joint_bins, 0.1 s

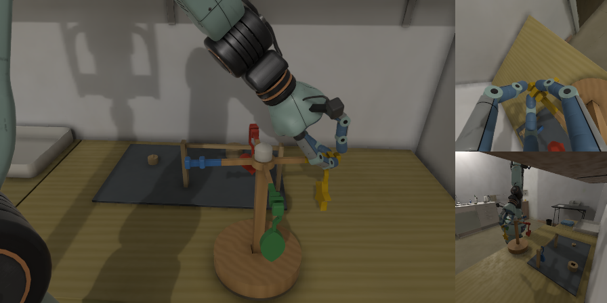R joints 58 8 126 -67 23 -77, 163 -473 270, -11 -66 -75, 13 74 -66, 17, tips 0 -15 147, 15 8 147, -14 8 147. Torso joints 286. Base. Camera -265 -177 550, 84 -21 -50, -25 -97 0

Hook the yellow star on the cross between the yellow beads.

128 128 128 128 128 128 4 128 128 128 128 128 128 128 128 128 128 128 128 128
